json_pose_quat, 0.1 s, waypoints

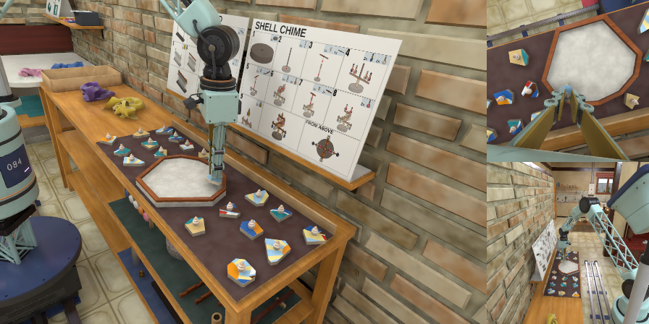R 864 -120 79, 0 0 -100, -36 93 0, 15. Base. Camera 975 -872 522, -4 88 -48, 99 8 7
{"arm": {"position": [0.864, -0.120, 0.079], "rotation": [0.000, 0.184, -0.983, 0.000], "gripper": 0.015}, "base": [0.000, 0.000, 0.000]}

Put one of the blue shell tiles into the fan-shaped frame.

{"arm": {"position": [0.864, -0.120, 0.067], "gripper": 0.000}}
